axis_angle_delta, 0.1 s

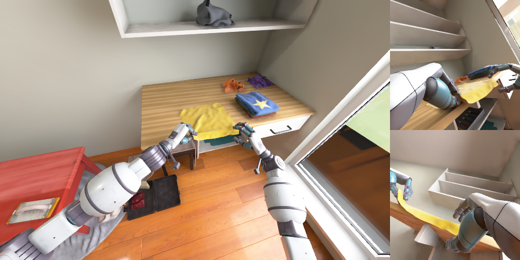R 746 -243 786, 73 64 -24, 23 11 97, 60, tips 21 18 153, 30 98 155, 6 98 155. L 695 9 831, 53 -53 -66, -65 24 -72, 0, tips 21 -48 154, 32 -63 155, 5 -58 154. Base. Head 0 46. Camera 229 0 1350, 69 0 -72, 0 -100 0

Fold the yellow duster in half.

right position: 0.9 0.3 0.0; rotation: -0.45 0.66 -0.60 0.1; gripper: 6.0; thumb: 0.0 0.0 0.0; index: 0.1 0.0 0.0; middle: 0.0 0.0 0.0
left position: 0.0 0.0 0.0; thumb: 0.4 -3.3 -1.4; index: -0.4 2.2 -1.0; middle: 0.1 0.8 -0.4
base: 0.0 0.0 0.0
head: 0.1 0.0
